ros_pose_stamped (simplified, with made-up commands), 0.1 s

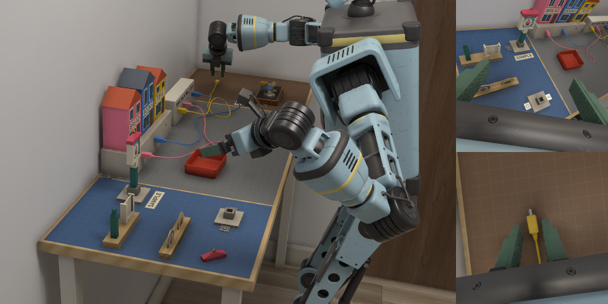R 528 -610 50, 5 -47 -88, -100 -8 -2, 27. L 278 495 273, 68 -54 -50, -56 -82 12, 110. Base. Camera 64 1714 836, 15 -89 -43, -98 -20 7
right_pose: {position: {x: 0.5276, y: -0.6099, z: 0.0503}, orientation: {x: 0.710, y: -0.661, z: 0.184, w: 0.160}}
right_gripper: {position: 0.0274}
left_pose: {position: {x: 0.2780, y: 0.4950, z: 0.2731}, orientation: {x: 0.835, y: -0.227, z: 0.462, w: 0.195}}
left_gripper: {position: 0.1100}
base: {forward: 0.0000, left: 0.0000, turn_left: 0.000}

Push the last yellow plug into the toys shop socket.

right_pose: {position: {x: 0.5296, y: -0.6163, z: 0.0353}, orientation: {x: 0.707, y: -0.663, z: 0.185, w: 0.160}}
left_pose: {position: {x: 0.2780, y: 0.4949, z: 0.2732}, orientation: {x: 0.835, y: -0.227, z: 0.462, w: 0.195}}
base: {forward: 0.0002, left: 0.0000, turn_left: 0.000}
